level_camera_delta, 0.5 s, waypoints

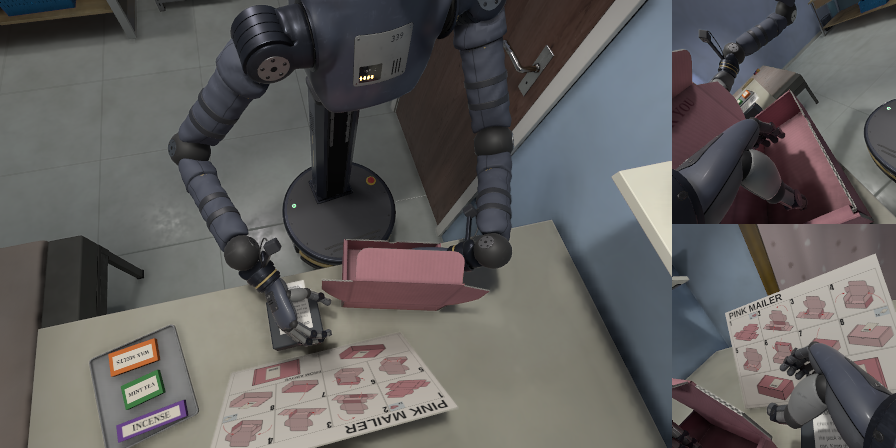R 4 772 109, 86 50 -9, -3 -13 -99, 51, tips 15 13 124, 21 80 126, 4 80 125, -12 81 121, -27 83 109. L 215 856 247, -16 99 0, 99 16 0, 90, tips 15 6 125, 21 -99 126, 4 -99 125, -13 -100 121, -28 -99 105. Base. Camera 1739, 3 92 39, 100 -4 0

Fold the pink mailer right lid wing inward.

R500500500500500500501t500500501i500500500m500500499r500500500l499500500 L494546478500500482499t500500500i500500500m500500500r500500500l500499500 B500500500
